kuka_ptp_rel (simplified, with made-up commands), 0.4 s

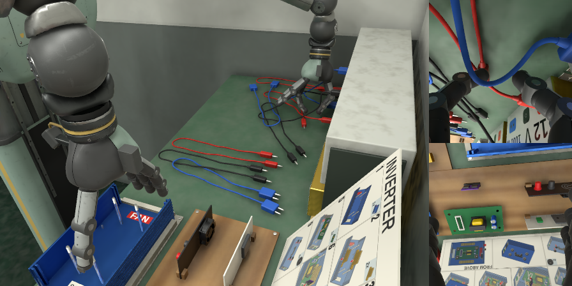R joints 123 50 -124 117 -74 15 62, 474 -281 215, 0 0 -100, 0 100 0, 126, tips 0 -75 145, 23 74 147, 0 74 147, -23 74 147. L joints 83 45 -110 47 -64 33 -69, 614 420 39, 2 -35 -94, 97 22 -6, 23, tips 0 21 145, 23 -103 129, 0 -20 146, -23 -101 130. Torso joints 779. Base. Camera 759 -522 567, -38 73 -57, 91 42 -7

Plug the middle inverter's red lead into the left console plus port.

R: PTP_REL {A1 0.02, A2 0.03, A3 0.00, A4 0.06, A5 -0.01, A6 -0.01, A7 0.02}
L: PTP_REL {A1 -1.56, A2 4.02, A3 2.87, A4 7.42, A5 1.44, A6 -4.36, A7 2.58}
L: GRIP(23.5)
